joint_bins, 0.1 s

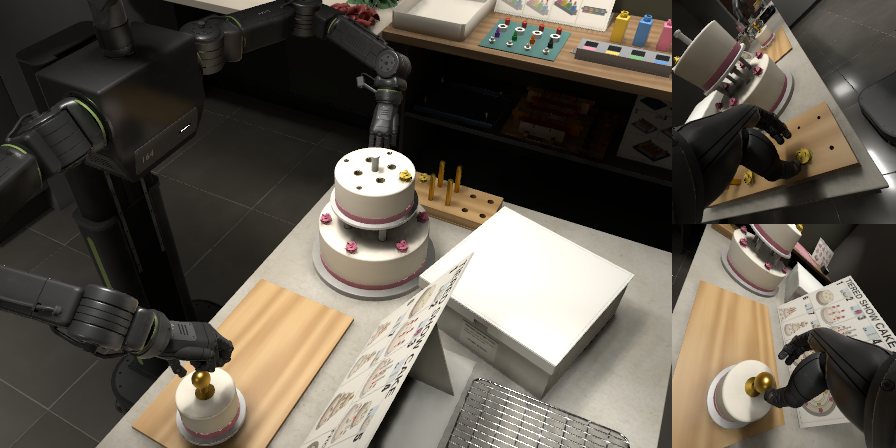R joints 119 77 -123 92 123 -58 -48, 501 -382 1058, 0 0 -100, 61 79 -1, 44, tips 13 11 104, 20 67 105, 5 68 105, -8 34 56, -18 32 50. L joints 80 80 -91 97 122 -62 -70, 449 351 979, 0 0 -100, -25 97 0, 32, tips 12 -17 104, 20 -61 105, 5 -62 106, -8 -34 55, -18 -33 50. Torso joints 768. Base. Camera 949 -733 1811, -37 64 -67, 88 48 -2

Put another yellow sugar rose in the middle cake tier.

128 128 128 128 128 128 128 138 128 128 128 128 128 128 128 128 128 128 128 128 128 128 128 125 127 127 127 128 131 126 101 128 128 128 128 128 128 128 128 128 128 128 128 128 128 128 128 128 128 128
